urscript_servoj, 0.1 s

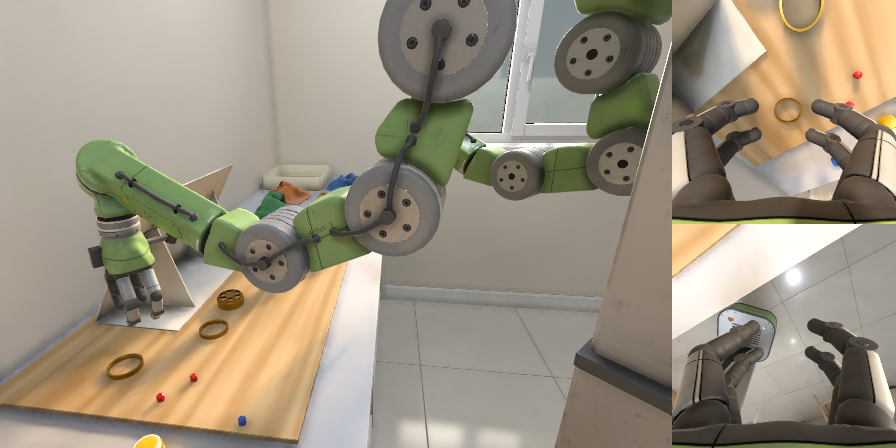R joints 0 -24 86 53 65 -153 137, 472 -194 950, 0 0 -100, 31 -95 0, 52, tips 18 -34 146, 18 34 147, -18 34 147, -18 -34 147. L joints 33 14 37 63 119 148 93, 491 471 903, 1 2 -100, -99 -12 -1, 54, tips 18 36 138, 18 -34 135, -18 -34 135, -18 34 135. Torso joints 720. Base. Camera -160 513 1260, 76 -56 -34, -60 -80 -2
servoj([-0.0064, -0.4167, 1.5020, 0.9207, 1.1286, -2.6738, 2.3854]) # right
rq_move(150) # right
set_thumb([0.018, -0.034, 0.146]) # right
set_index([0.018, 0.034, 0.147]) # right
set_middle([-0.018, 0.034, 0.147]) # right
set_ring([-0.018, -0.034, 0.147]) # right
servoj([0.5827, 0.2418, 0.6490, 1.0965, 2.0802, 2.5837, 1.6210]) # left
rq_move(146) # left
set_thumb([0.018, 0.036, 0.138]) # left
set_index([0.018, -0.034, 0.135]) # left
set_middle([-0.018, -0.034, 0.135]) # left
set_ring([-0.018, 0.034, 0.135]) # left
set_torso([0.720])
set_base([0.000, 0.000, 0.0000])

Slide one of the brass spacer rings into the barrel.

set_middle([-0.018, 0.034, 0.146]) # right
set_ring([-0.018, -0.034, 0.146]) # right
servoj([0.6485, 0.3245, 0.5034, 1.0854, 2.1910, 2.4513, 1.7168]) # left
rq_move(144) # left
set_thumb([0.018, 0.036, 0.135]) # left
set_index([0.018, -0.035, 0.135]) # left
set_middle([-0.018, -0.036, 0.135]) # left
set_ring([-0.018, 0.036, 0.135]) # left
set_base([0.000, 0.000, 0.0003])
